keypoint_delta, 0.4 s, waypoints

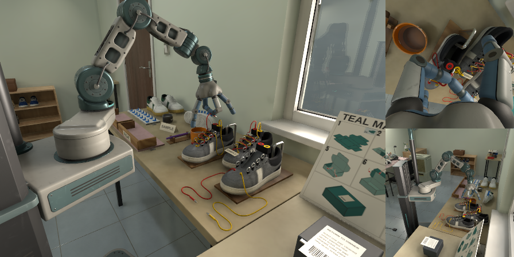R 92 291 905, 22 97 -7, 37 -15 -92, 0, tips 0 -8 127, 98 0 155, 0 9 127, -99 0 155. Base. Camera 456, 0 35 94, 100 0 0

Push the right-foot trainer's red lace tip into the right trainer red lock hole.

R513497497481503491502501511t500503497i499500501m500493494r501500501
